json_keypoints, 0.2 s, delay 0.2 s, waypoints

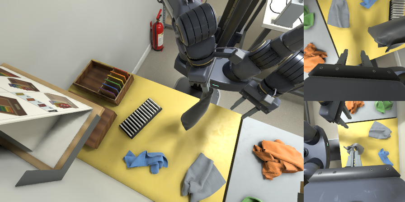R 447 -26 375, 0 39 -92, 100 0 0, 2. L 420 138 255, 32 -17 -93, -40 -92 3, 41. Base. Camera 740 -70 801, -36 -21 -91, -43 90 -4
{"right": {"points": [446.2, -72.0, 485.2, 435.7, -25.6, 374.5, 457.6, -25.6, 374.5]}, "left": {"points": [381.6, 158.6, 366.6, 408.3, 110.0, 255.9, 432.6, 165.4, 254.0]}, "base": [0.0, 0.0, 0.000]}

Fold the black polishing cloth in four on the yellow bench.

{"right": {"points": [454.5, -68.9, 489.0, 444.8, -17.1, 380.8, 464.8, -17.2, 380.8]}, "left": {"points": [371.4, 188.9, 348.3, 405.8, 125.8, 247.5, 438.9, 176.3, 245.3]}, "base": [0.1, 0.8, 0.000]}
